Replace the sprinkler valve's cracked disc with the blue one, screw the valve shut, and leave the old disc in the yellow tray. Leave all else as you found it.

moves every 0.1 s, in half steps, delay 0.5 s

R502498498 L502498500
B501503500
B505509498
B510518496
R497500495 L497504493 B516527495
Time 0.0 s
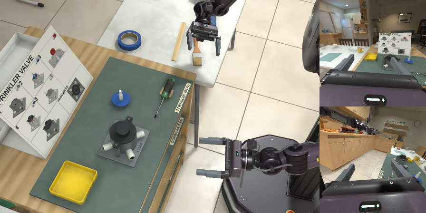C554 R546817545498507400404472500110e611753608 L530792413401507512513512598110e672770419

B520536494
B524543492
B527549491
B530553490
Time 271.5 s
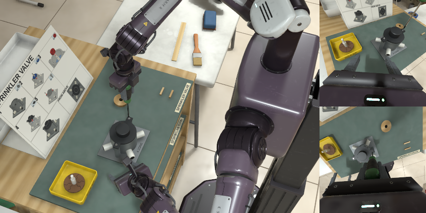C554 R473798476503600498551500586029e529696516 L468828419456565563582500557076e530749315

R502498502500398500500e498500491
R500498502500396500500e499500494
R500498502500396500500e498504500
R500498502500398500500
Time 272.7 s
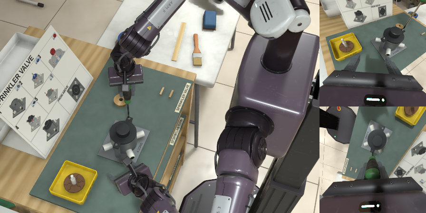C554 R472798477499600503403500476029e530690510 L469828419456565563582500557076e530749315

R503504503500600500500
R503504503500604500500
R506504501500604502500
R506504501500606502500
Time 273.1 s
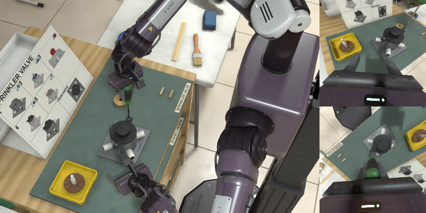C554 R472799477498600502423500436029e531689509 L469828419456565563582500557076e530749315

R506504501500606502500
R502504500500606500500
R502504500500606500500
R504504501500604502500e495522513
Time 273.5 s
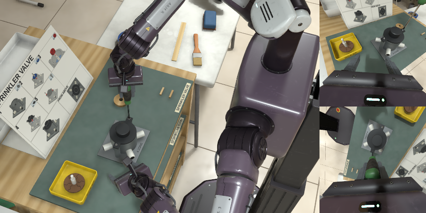C554 R472799477501600503400501500029e529694512 L469828419456565563582500557076e530749315

R504504501500604502500
R504504501500606502500
R504504501500606502500e497524514
R502504500500606500500e498516508
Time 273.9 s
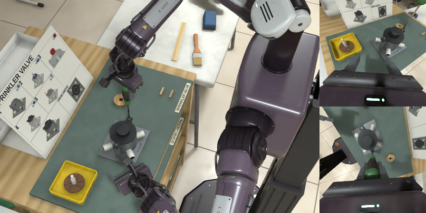C554 R473799476503600502429500571029e527700516 L469828419456565563582500557076e530749315

R500504498502606500500e498506500
R500504498502606500500
R500504500502604500500e501504504
R500504502500604500500
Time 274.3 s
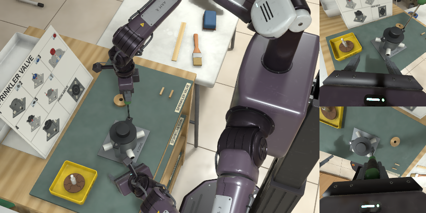C554 R473799476504600500490500599029e526706520 L469828419456565563582500557076e530749315

R502504502500606502500e501506506
R503504503500606502500e501502504
R499504504500604500500e498504500
R501504504500604500500e497506497
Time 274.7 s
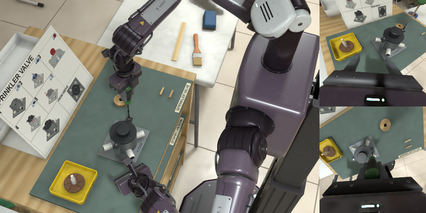C554 R473799475503600498571500570029e527708522 L469828419456565563582500557076e530749315

R502504500502606500500e496508499
R502504502502598500500e495506495
R502504502500562500500
hold
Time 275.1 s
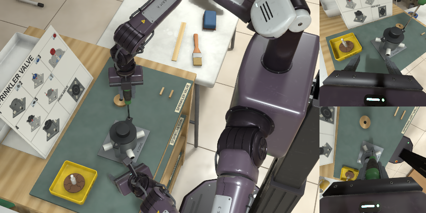C554 R473799475500600496600500500029e528708524 L469828419456565563582500557076e530749315

R503504503
hold
R503502503500502500500
R503496503
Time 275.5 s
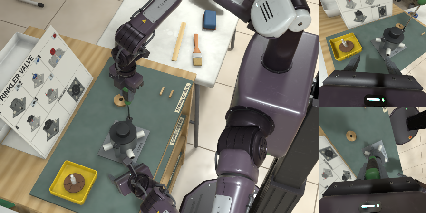C554 R472799475498600498572500431029e527708524 L469828419456565563582500557076e530749315

R503488503500494500500e501488494
R503486503500456500500e502478490
R504492501500416500500e501476486
R504498499500400500500e500476482
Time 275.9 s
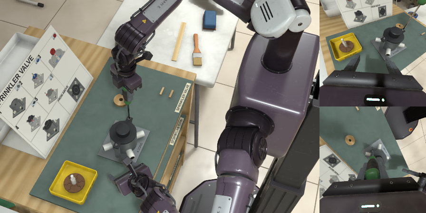C554 R472799475498600497565500424029e528709524 L469828419456565563582500557076e530749315

R506498499500398502500
R508498502500398502500
R504498501500398500500
R503498503500396500500e500472469
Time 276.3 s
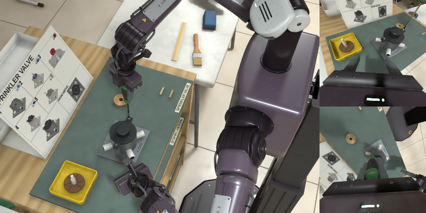C554 R472798476498600497575499434029e528706524 L468828419456565563582500557076e530749315

R505498503500396502500
R508498502500398502500
R507498504500398502500
R505498505500396502500
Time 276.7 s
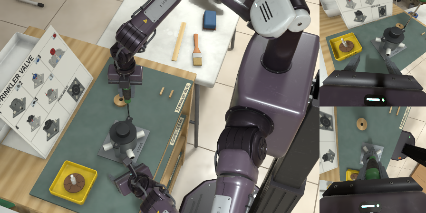C554 R473798475500600496600500505029e529701521 L469828419456565563582500557076e530749315

R501498504500396500500e498486473
R502498502500398500500e496496483
R503498505500398502500e495502493
R503498505500396502500e497502493
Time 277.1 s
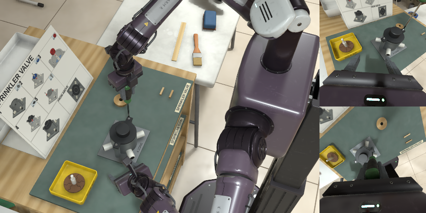C554 R473798476503600497574500567029e529695516 L468828419456565563582500557076e530749315

R502498502500396500500e495504493
R502498502500396500500e495504495
R500498500500398500500e497500493
R500498500500398500500e499498494
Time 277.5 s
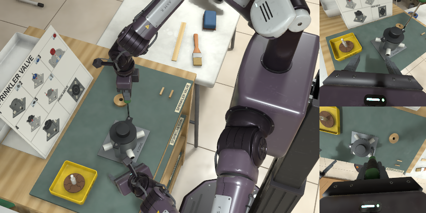C554 R473798476504600500495500600029e530691511 L469828419456565563582500557076e530749315

R503498503500396502500e500500500
R503498503500396502500e499504504
R500498500500398500500e498502498
R500498500500398500500
